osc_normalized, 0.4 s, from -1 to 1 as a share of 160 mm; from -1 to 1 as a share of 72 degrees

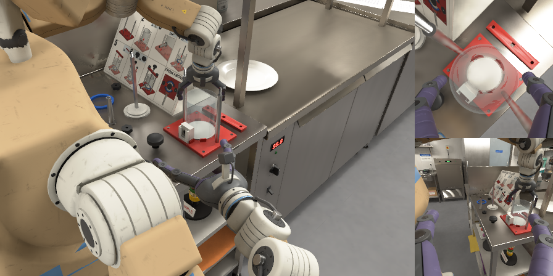R 261 -92 278, 18 98 -7, 98 -18 -3, 126, tips 0 -74 146, 0 74 147. L 537 226 145, 24 31 -92, 80 -60 0, 110, tips 0 64 146, 0 -63 147. Base. Camera -97 -548 778, 51 59 -62, 78 -63 4

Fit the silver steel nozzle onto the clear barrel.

[0.000, 0.000, 0.000, 0.000, 0.000, 0.000, -1.00, 0.000, 0.000, 0.000, 0.000, 0.000, 0.000, 0.002, -0.003, 0.147, 0.000, 0.000, 0.000, -0.82, 0.000, -0.007, 0.001, 0.000, 0.006, 0.001, 0.000, 0.000, 0.000]
